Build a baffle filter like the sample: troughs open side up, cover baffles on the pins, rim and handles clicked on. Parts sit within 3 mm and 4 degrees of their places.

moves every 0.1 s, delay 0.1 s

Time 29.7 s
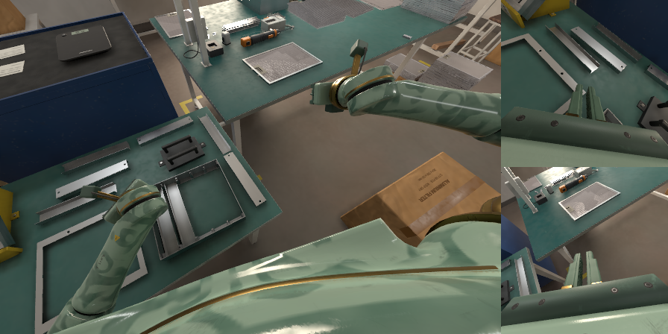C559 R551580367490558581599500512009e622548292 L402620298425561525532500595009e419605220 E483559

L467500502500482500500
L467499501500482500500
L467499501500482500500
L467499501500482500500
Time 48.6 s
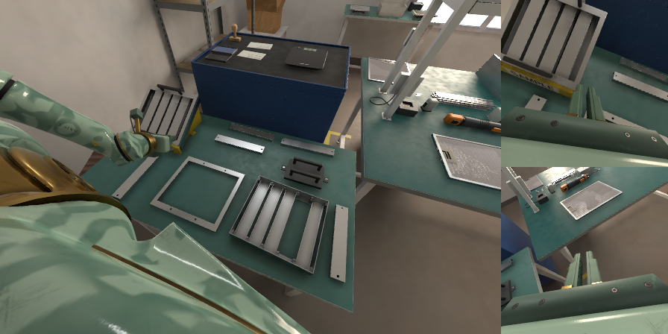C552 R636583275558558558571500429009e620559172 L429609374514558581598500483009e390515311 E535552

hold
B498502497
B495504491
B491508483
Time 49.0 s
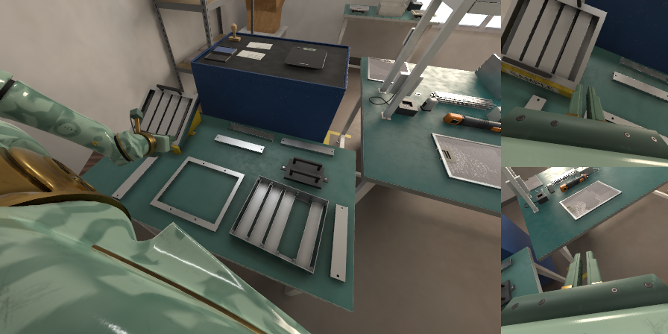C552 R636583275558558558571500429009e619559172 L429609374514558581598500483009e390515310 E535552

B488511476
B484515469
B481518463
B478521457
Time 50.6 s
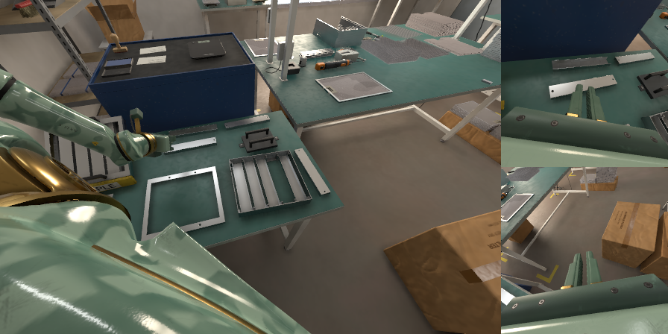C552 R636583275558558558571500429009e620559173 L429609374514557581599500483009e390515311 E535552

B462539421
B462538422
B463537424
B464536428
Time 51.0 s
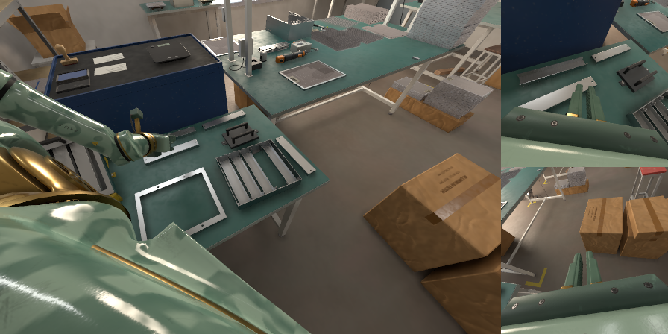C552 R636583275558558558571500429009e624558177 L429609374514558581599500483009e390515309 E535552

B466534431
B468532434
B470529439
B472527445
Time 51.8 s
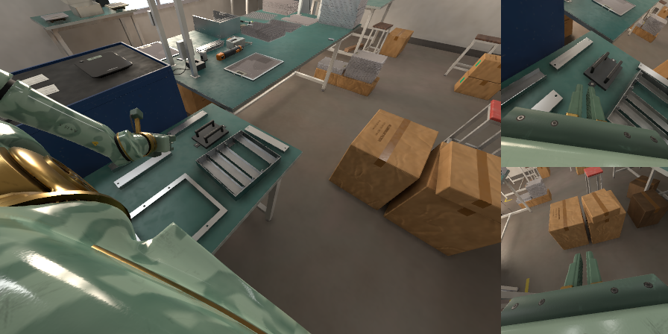C552 R636583275558558558571500429009e622558174 L429609374514558581598500483009e390515310 E535552

B487512474
B490509481
B494505488
hold
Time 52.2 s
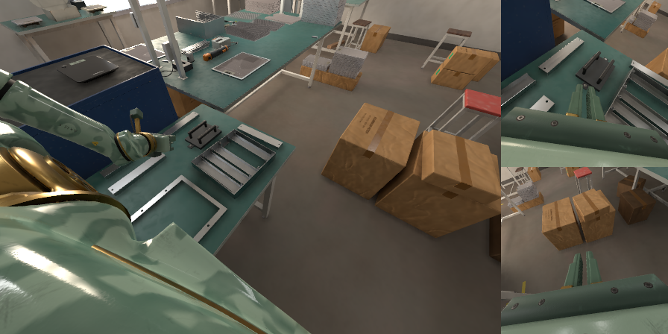C552 R636583275558558558571500429009e620559172 L429609374514558581598500483009e390515311 E535552

hold
hold
hold
hold
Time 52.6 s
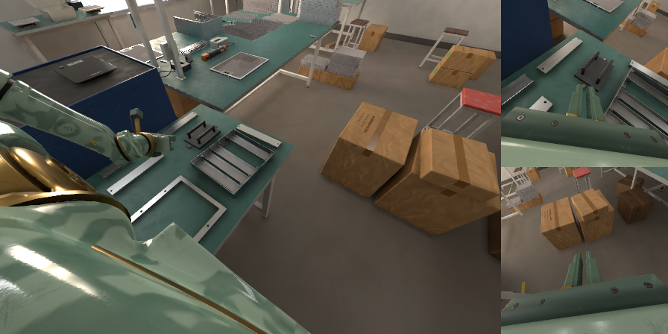C552 R636583275558558558571500429009e620559172 L429609374514558581598500483009e390515311 E535552

hold
hold
L493502496500503500500
L485504493500506500500
L472506495500508500500
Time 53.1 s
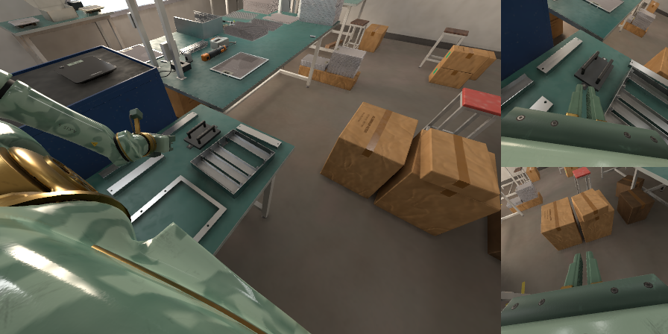C552 R636583275558558558571500429009e620559172 L427610373516558580598500480009e390514310 E535552

L461509499500510500500
L455511500499511500500
L453511499499511501500
L452511499499512501500
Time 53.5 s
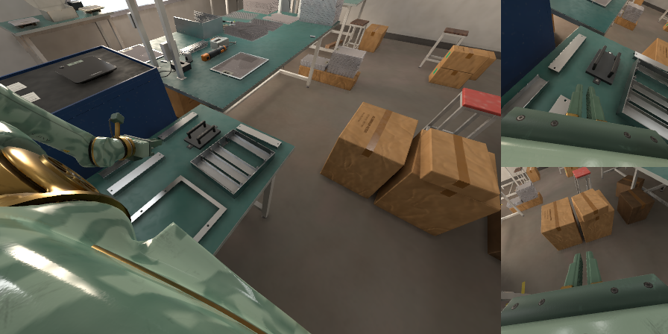C552 R636583275558558558571500429009e620558172 L411614372527558576594500466009e388514308 E535552

L453511499499512500500
L454511499499512500500
L454511499499511500500
L455512499499511501500
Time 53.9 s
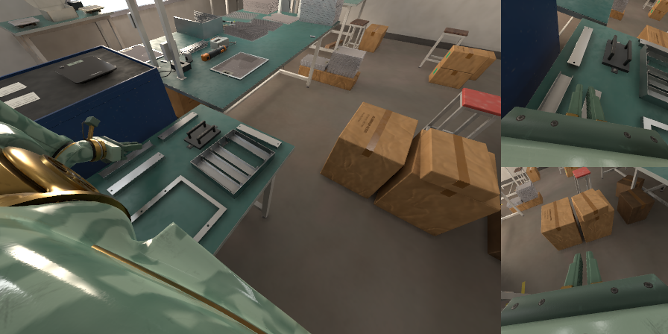C552 R636583275558558558571500429009e620559172 L391619372540560570587500450009e387522309 E535552

L460513499499510501500
L473516499500507500500
L487517500500502500500
L495511501
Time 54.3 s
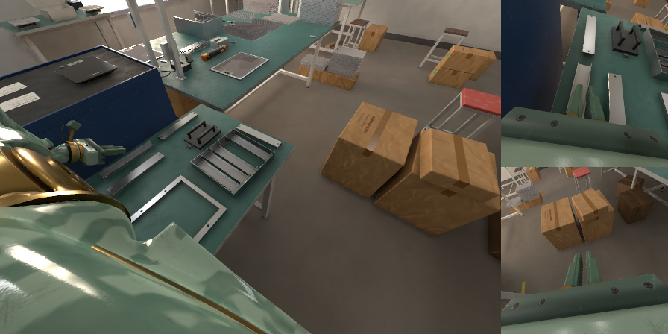C552 R636583275558558558571500429009e620559172 L378624371548561563580500439009e387534310 E535552

hold
hold
hold
hold
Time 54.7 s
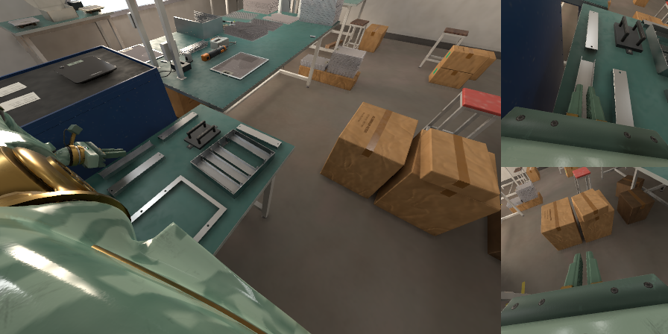C552 R636583275558558558571500429009e620559172 L376627372548561563580500440009e387537310 E535552

L502509502
L504517503501501500500
L504521502
L502517501
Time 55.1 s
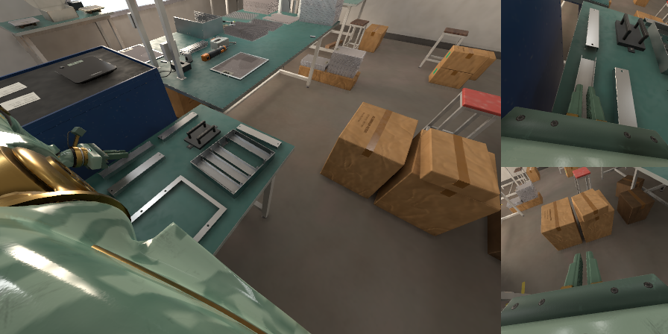C552 R636583275558558558571500429009e620559172 L377632372548561563579500439009e387544309 E535552

L501510500
L500503500500500501511
hold
hold
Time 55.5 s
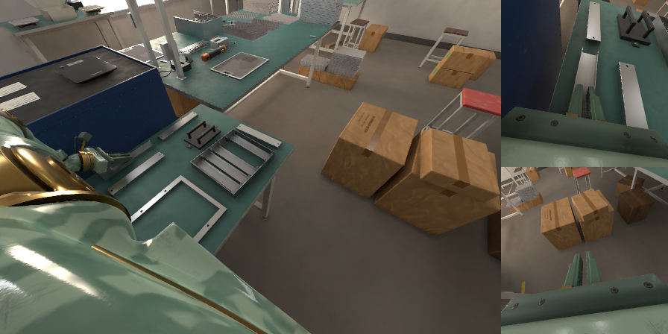C552 R636583275558558558571500429009e620559172 L378635373548561563579501439009e388547309 E535552

hold
L500497500
L500484500
L500469500500499500500
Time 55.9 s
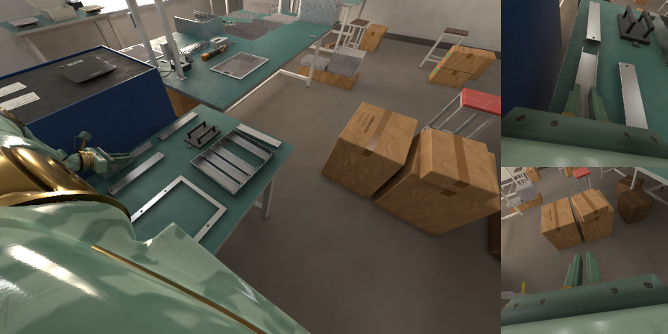C552 R636583275558558558571500429009e620559172 L378635373548561563579501439016e388546309 E535552

L506459500500498500500
L514459500500497500500
L526469502500491500500
L536483504499485499500
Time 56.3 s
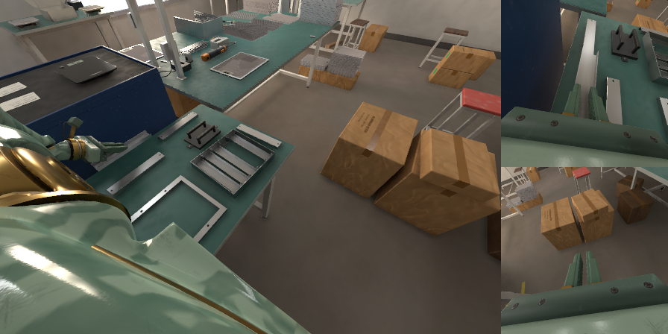C552 R636583275558558558571500429009e620559172 L383618373543561567584501445016e387523309 E535552

L544494504499482499500
L547499503499482499500
L549501502499482499500
L548500502499482500500
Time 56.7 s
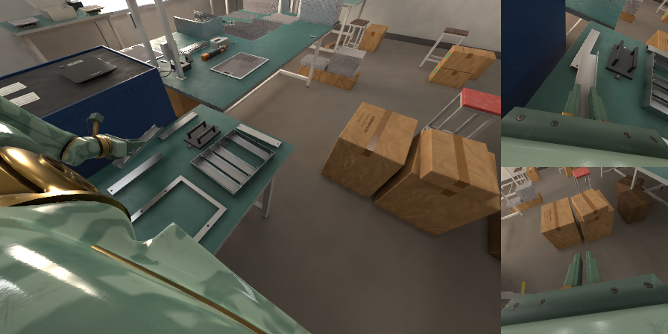C552 R636583275558558558571500429009e620559172 L402616375524561576595500469016e387515308 E535552

L548500502499482500500
L547501502499482500500
L546502501499481500500
L545502501498481500500
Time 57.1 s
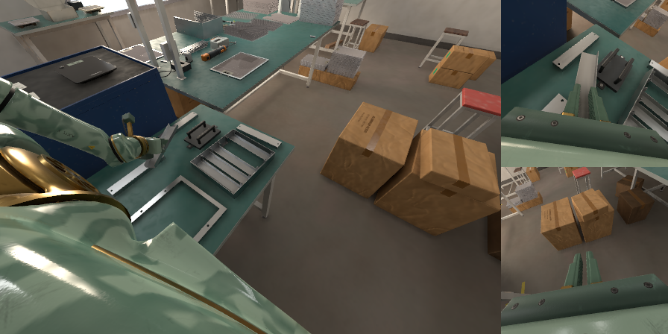C552 R636583275558558558571500429009e620559172 L422617376504561579600499496016e388522311 E535552

L545501501498481500500
L546501501499481500500
L547501501499481500500
L547500501499481500500
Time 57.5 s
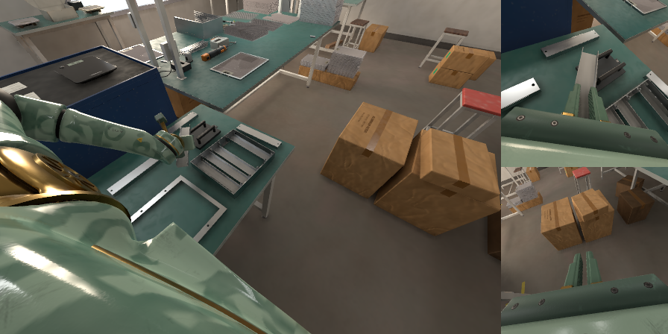C552 R636583275558558558571500429009e620559172 L442617377482563576597499524016e393547315 E535552

L547499502500482500500
L548499502500482500500
L548499501500482501500
L549499501500481501500
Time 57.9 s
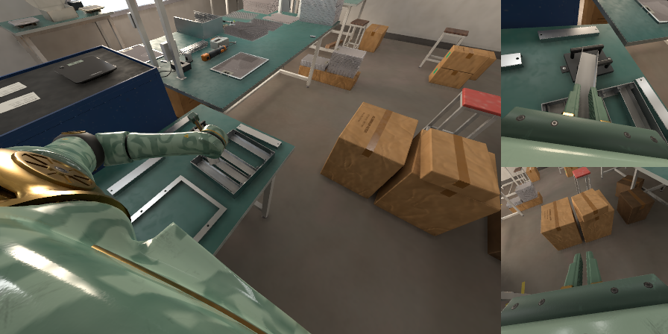C552 R636583275558558558571500429009e620559172 L462617378462564567587499549016e414576319 E535552

L549499501500481500500
L549499500500481500500
L546503500500482500500
L541508499500484501500
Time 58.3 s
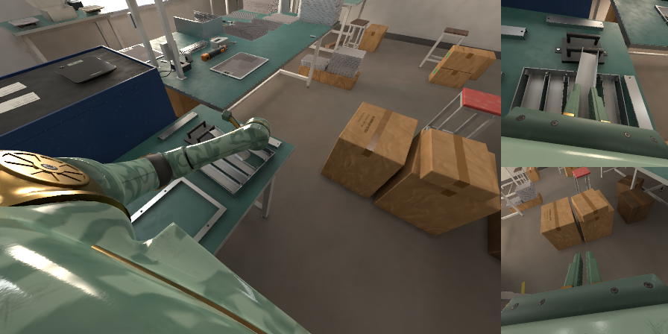C552 R636583275558558558571500429009e620559172 L482618378445565553570500572016e448590318 E535552

L525514499501490501500
L512518499
L502514500
hold
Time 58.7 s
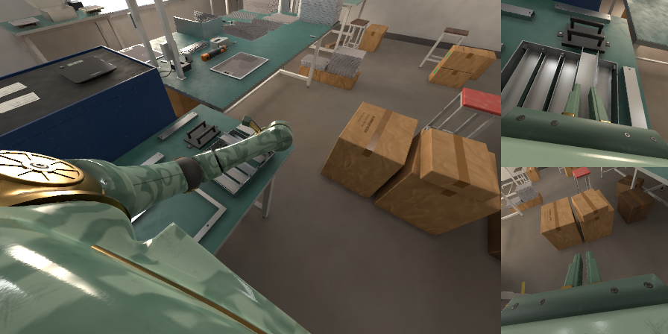C552 R636583275558558558571500429009e620559172 L490624377440564548563500578016e459590317 E535552

hold
hold
hold
L501502501
L502504503
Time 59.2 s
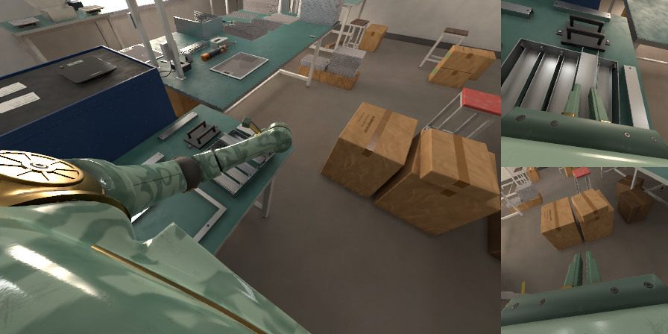C552 R636583275558558558571500429009e620559172 L490625378440564549563500577016e458590318 E535552

L502504503
L500505501
L499505500
L497505501
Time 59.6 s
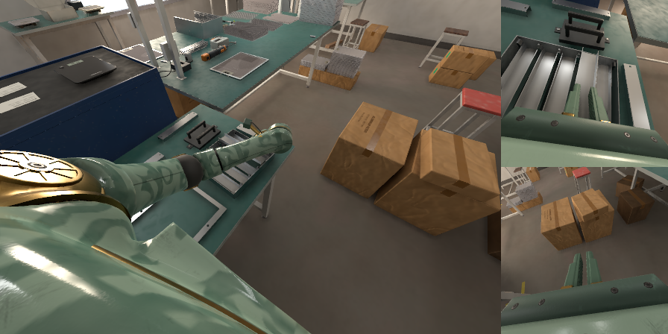C552 R636583275558558558571500429009e620559172 L490626379440564549563500577016e459589318 E535552

L498504501501500501500
L499503501502500502500
L499505500502500502500
L500508500502500502500
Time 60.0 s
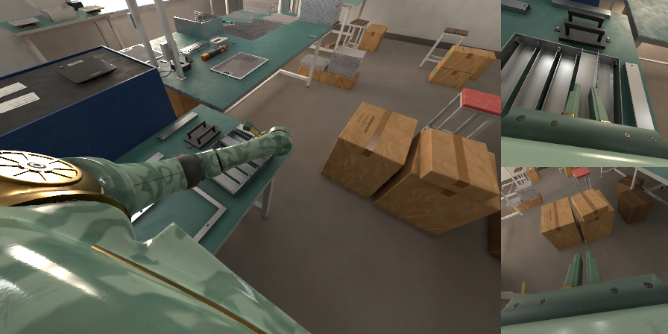C552 R636583275558558558571500429009e620559173 L490629379439562550563500578016e459589319 E535552

L500512500
L500514500
L499513500
L499508500
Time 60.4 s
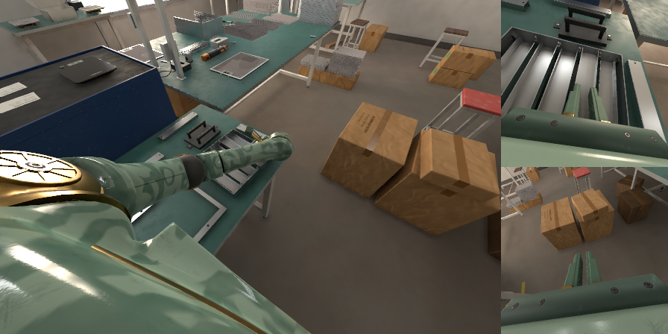C552 R636583275558558558571500429009e620559172 L490634379438560551563500578016e461589318 E535552

L499504500
hold
hold
L499501500500500500493
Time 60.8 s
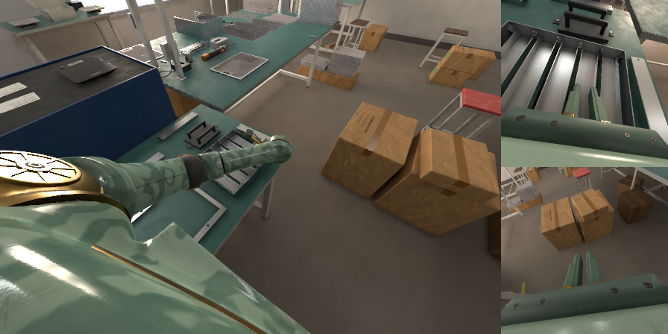C552 R636583275558558558571500429009e620559173 L490635379438560551563500577016e461588319 E535552

hold
hold
hold
L500497499
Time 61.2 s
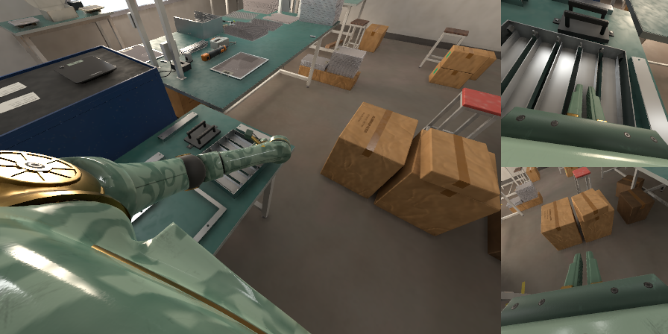C552 R636583275558558558571500429009e620559172 L490636379438560551563500578009e461589318 E535552

L500484499
L498471499500500500540
L489468498500504500540
L479472496500509500533
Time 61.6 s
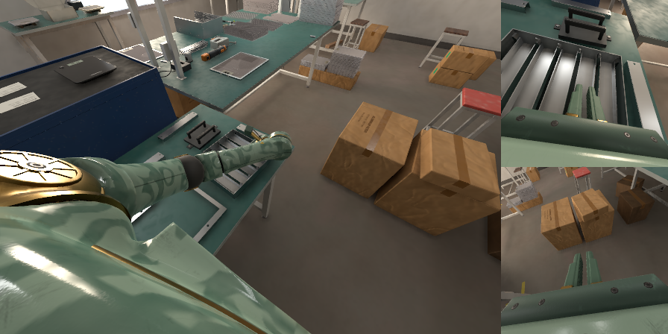C552 R636583275558558558571500429009e620559172 L490630379438560551563500577023e459589318 E535552

L467483494500514501500
L460493492500517501500e431488503
L456499490500518501500
L456501490500518500500
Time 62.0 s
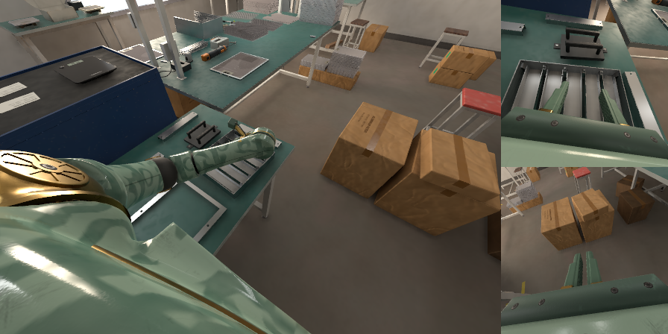C552 R636583275558558558571500429009e620559172 L476622376451560563579500562056e430586318 E535552

L457501490499519500500
L457501489499519500500
L457501489499518500500
L457500490499518500500
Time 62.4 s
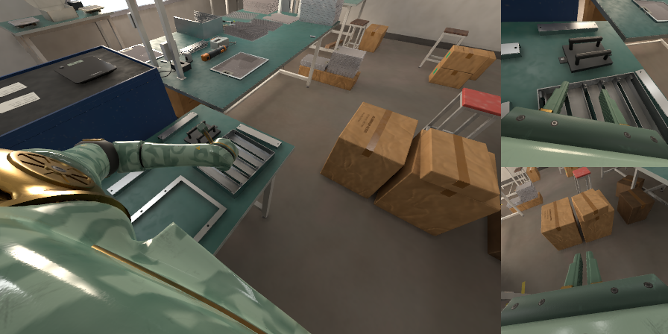C552 R636583275558558558571500429009e620559172 L460622373467560573591500541056e409572318 E535552

L457500490500518500500
L457500489500518500500
L458500489499519500500
L458500489499519499500
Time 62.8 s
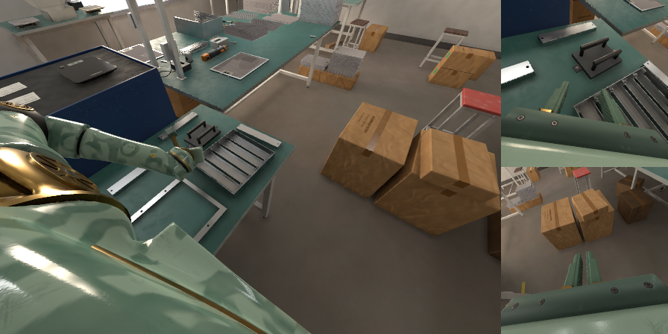C552 R636583275558558558571500429009e620559172 L440622368490560580599500512056e390540313 E535552

L458500489500518499500
L459499489500518500500
L459499489500519500500
L458499488500519500500
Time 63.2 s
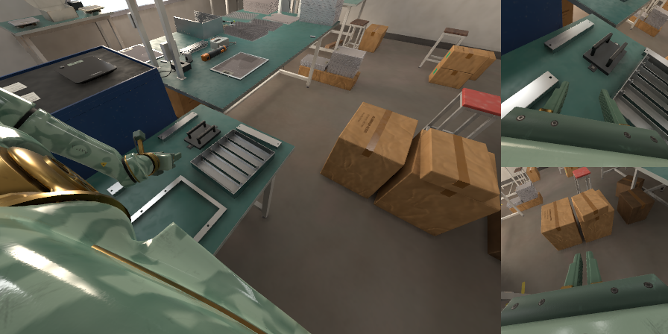C552 R636583275558558558571500429009e620559172 L422622364512560579599500485056e388521311 E535552

L459499488500519500500
L459499489501519500500
L459500488501519500500
L462501488500518500500
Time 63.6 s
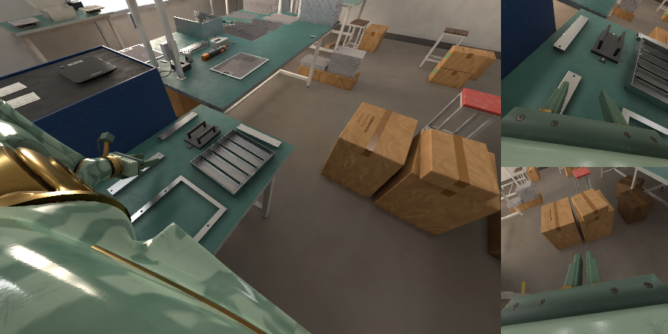C552 R636583275558558558571500429009e620559172 L404622359533560573591501458056e388517310 E535552

L471506490500514499500
L482510493500509499500
L492508496500504500500
L498503499
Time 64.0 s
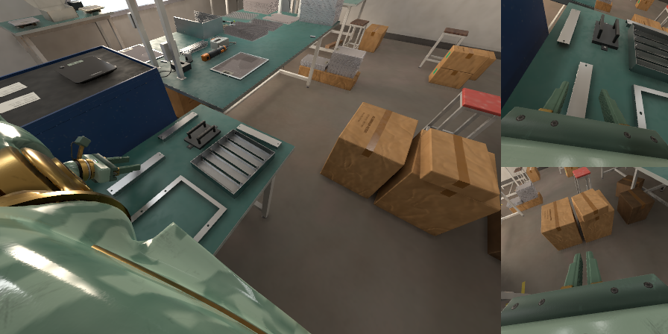C552 R636583275558558558571500429009e620559172 L393625355546560565582500443056e388523310 E535552

hold
hold
hold
hold
L500499501
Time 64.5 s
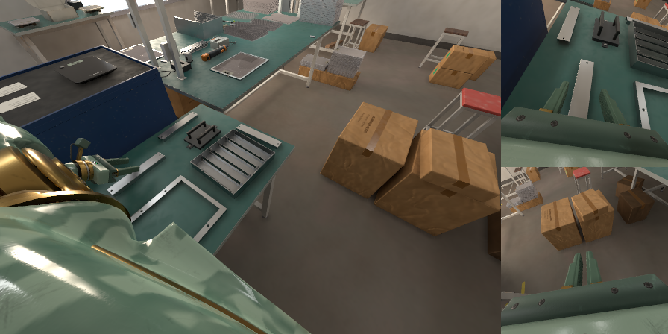C552 R636583275558558558571500429009e620559172 L393625355546560565582500442056e388523310 E535552

hold
hold
hold
L500510500
L501519501500501500500
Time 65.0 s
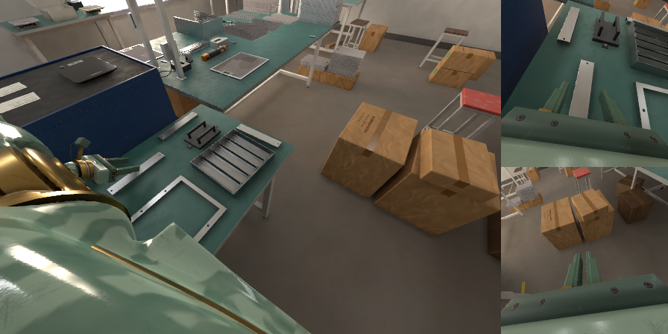C552 R636583275558558558571500429009e620559172 L393625355546560565582500442056e387524310 E535552

L501521501
L500517501
L500510500
hold
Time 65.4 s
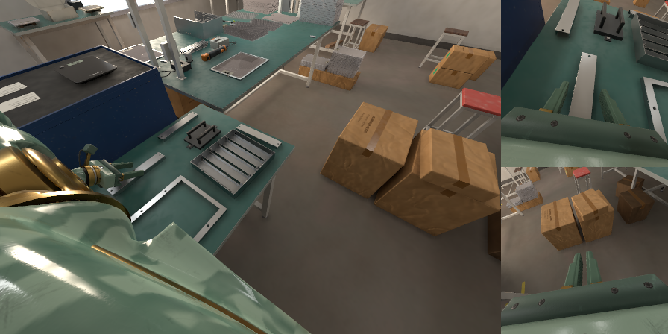C552 R636583275558558558571500429009e620559172 L394633356547560565581500442056e387531310 E535552

hold
L500499499501500500471
hold
L500500500500500500500
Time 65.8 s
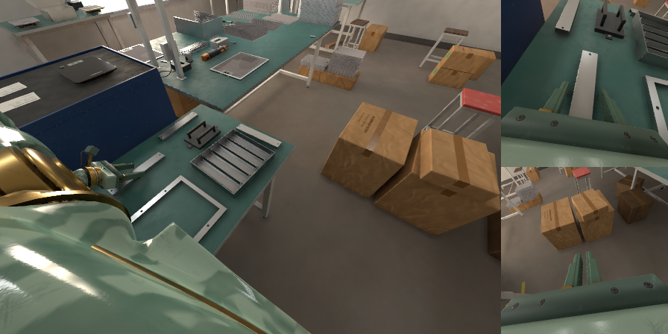C552 R636583275558558558571500429009e620559172 L393634356547560565581500442048e387531310 E535552

hold
L500498500
L500485500
L500470500
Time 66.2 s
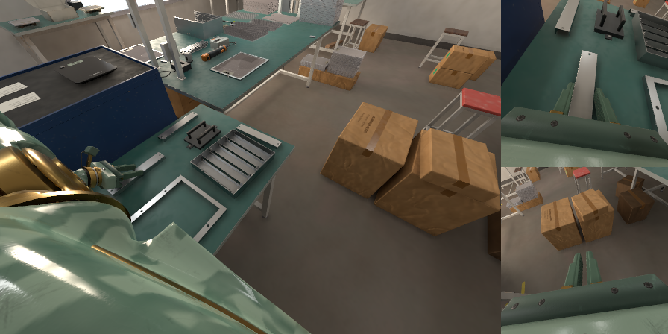C552 R636583275558558558571500429009e620559172 L394633355547560565581500442037e387529310 E535552

L506460501500499500500
L513458503500497500500
L523469508500492500500
L531483511500486499500
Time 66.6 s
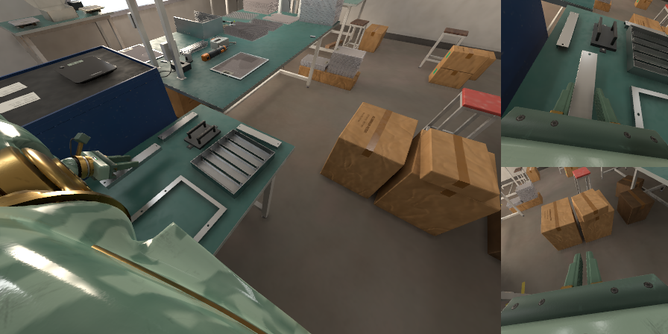C552 R636583275558558558571500429009e620559172 L396619356544560566583501444037e389516310 E535552

L538494512500482499500
L542498513499482499500
L544500512499482499500
L543500512499482500500
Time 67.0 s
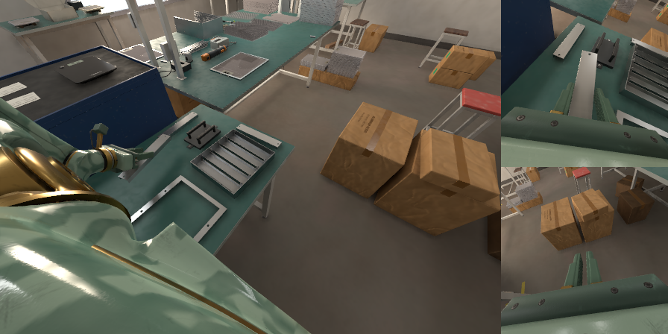C552 R636583275558558558571500429009e620559172 L414614362526560576595500468037e390511309 E535552

L542501512499482500500
L542501512499481500500
L542501512499481500500
L541501511499481500500
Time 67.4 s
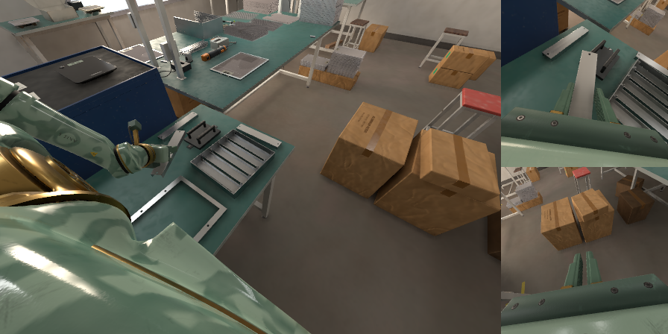C552 R636583275558558558571500429009e620559172 L429615367508560579600499491037e389520311 E535552

L541501511499481500500
L541501511499482500500
L542500511499482500500
L543500511499482500500
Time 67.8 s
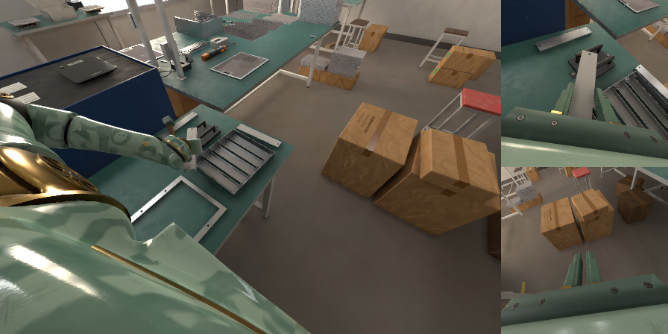C552 R636583275558558558571500429009e620559172 L449615373483562577598499522037e396556316 E535552

L544500511500481500500
L544500511500481500500
L544499511500482500500
L544499511500482500500
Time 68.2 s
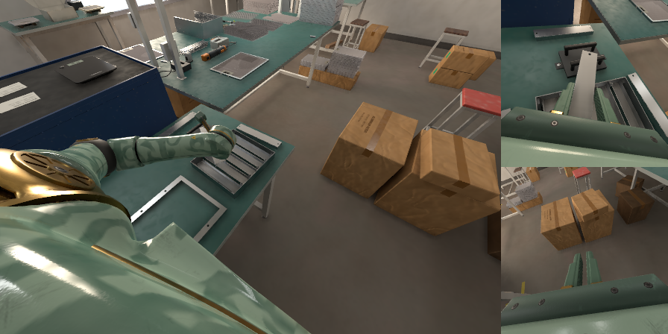C552 R636583275558558558571500429009e620559172 L467616377463563568588499548037e422582319 E535552

L545499510500482500500
L544500510500482501500
L540504509500483501500
L534509507501485500500
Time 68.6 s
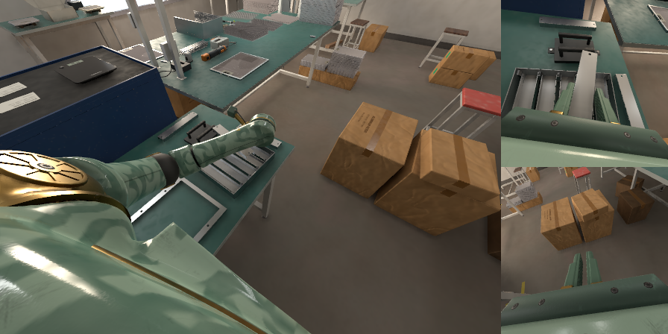C552 R636583275558558558571500429009e620559172 L484616381448564557574500567037e448589319 E535552

L521514504501491500500
L509517502
L500513501
L499505501501500499500
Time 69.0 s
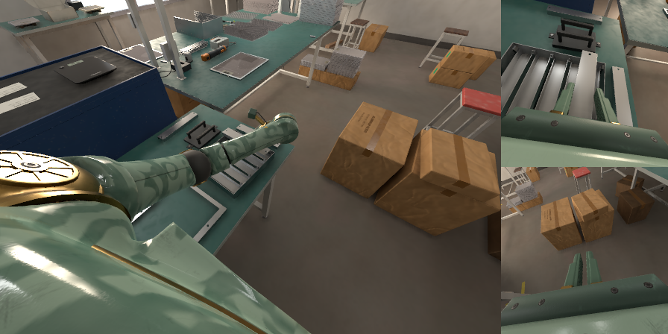C552 R636583275558558558571500429009e620559172 L494622383440563549564501577037e464586320 E535552

hold
hold
hold
L499502500500499501500
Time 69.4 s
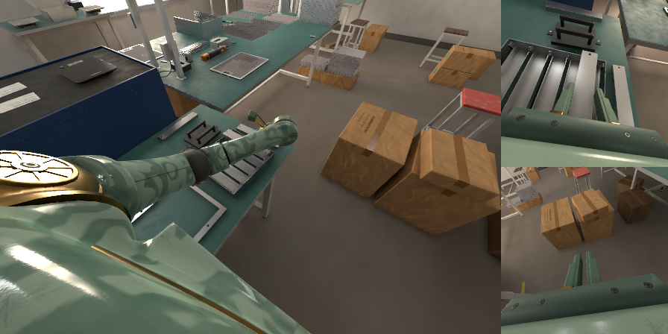C552 R636583275558558558571500429009e620559172 L494623383441564549564500577037e464586320 E535552

L499504500
L499505500501499501500
L499505500
L499505500
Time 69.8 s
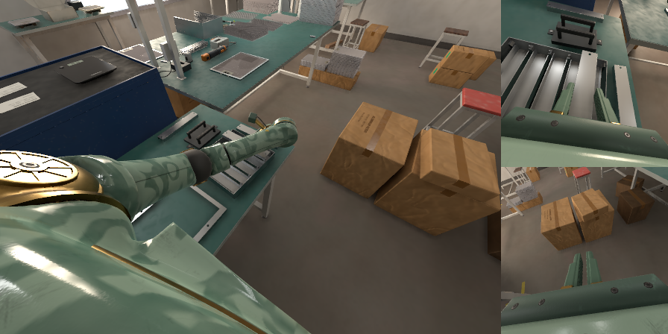C552 R636583275558558558571500429009e620559172 L494624384439562549563500578037e465586320 E535552

L499504500
L499504500501500501500
L499504500502500502500
L499504500502500502500
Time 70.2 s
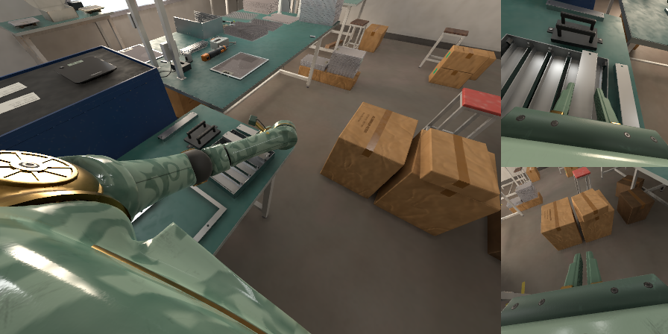C552 R636583275558558558571500429009e620559172 L494627384438561550563500578037e466586320 E535552

L499505500
L499506500501500501500
L500505500
L499505500
